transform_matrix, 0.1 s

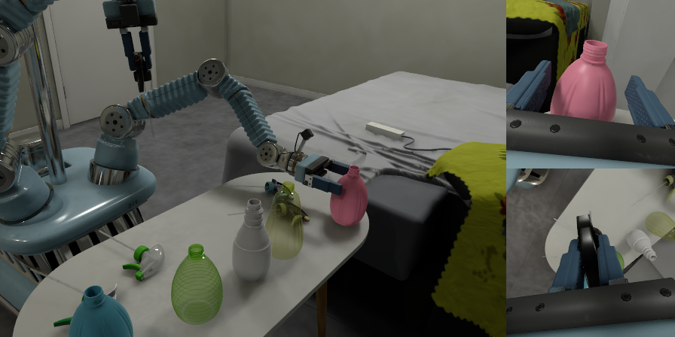R 433 -24 390, 10 4 -99, 71 70 10, 21. L 811 276 111, 100 -5 0, -5 -100 -1, 94. Camera 1084 -585 571, -48 75 -45, 83 56 4
right matrix: -0.698 0.709 0.101 0.433 0.715 0.698 0.041 -0.024 -0.042 0.101 -0.994 0.390; gripper: 0.021
left matrix: 0.003 -0.046 0.999 0.811 -0.006 -0.999 -0.046 0.276 1.000 -0.006 -0.003 0.111; gripper: 0.094

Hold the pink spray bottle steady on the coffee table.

right matrix: -0.956 0.276 0.098 0.432 0.281 0.959 0.044 -0.023 -0.082 0.069 -0.994 0.390; gripper: 0.015
left matrix: 0.002 -0.045 0.999 0.830 -0.005 -0.999 -0.045 0.276 1.000 -0.005 -0.002 0.099
